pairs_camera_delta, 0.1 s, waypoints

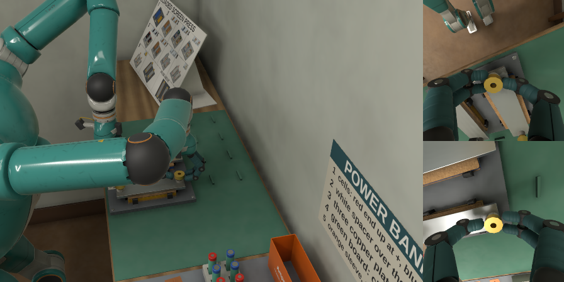R -85 99 1281, -1 81 58, 100 -2 5, 27, tips 0 -23 129, 12 21 130, -12 21 131. L -279 58 1339, -2 82 58, 22 -56 80, 18, tips 0 20 129, 12 -16 131, -12 -16 131. Base. Camera 1690, 1 -82 -58

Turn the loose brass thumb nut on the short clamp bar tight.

R: position x=+0 y=-1 z=+0 rotation rx=+0.8 ry=-34.4 rz=-24.5 grip=-8 thumb thumb_x=+0 thumb_y=+4 thumb_z=+0 index index_x=+0 index_y=-4 index_z=+0 middle middle_x=+0 middle_y=-5 middle_z=+0 | L: position x=+0 y=+0 z=+0 rotation rx=-0.1 ry=+0.0 rz=+0.2 grip=-14 thumb thumb_x=+0 thumb_y=-4 thumb_z=-1 index index_x=+0 index_y=+2 index_z=-1 middle middle_x=+0 middle_y=+3 middle_z=-1 | base forward=+0 left=+0 turn_left=+0.0
